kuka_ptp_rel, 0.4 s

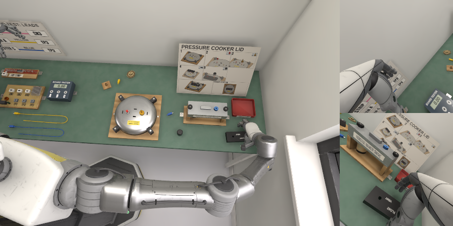R joints 31 81 -73 46 -15 45 91, 547 -719 56, 0 0 -100, 93 36 0, 86, tips 10 0 134, 26 102 136, 7 102 136, -11 43 71. L joints 12 80 12 134 73 -88 45, 505 434 359, 0 0 -100, -100 0 0, 104, tips 9 10 133, 25 -112 135, 7 -113 135, -11 -113 131. Torso joints 761. Base. Camera 149 -454 1084, 35 13 -93, 33 -95 -1

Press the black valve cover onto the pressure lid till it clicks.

R: PTP_REL {A1 -1.22, A2 -2.91, A3 0.33, A4 -2.64, A5 1.01, A6 -0.64, A7 -1.70}
R: GRIP(71.5)
R: SET_thumb({thumb_x 0.8, thumb_y 5.8, thumb_z 0.0})
R: SET_index({index_x 0.0, index_y -4.6, index_z 0.0})
R: SET_middle({middle_x 0.0, middle_y -5.5, middle_z 0.0})
L: PTP_REL {A1 -0.05, A2 -0.02, A3 0.05, A4 0.01, A5 0.00, A6 0.00, A7 -0.02}
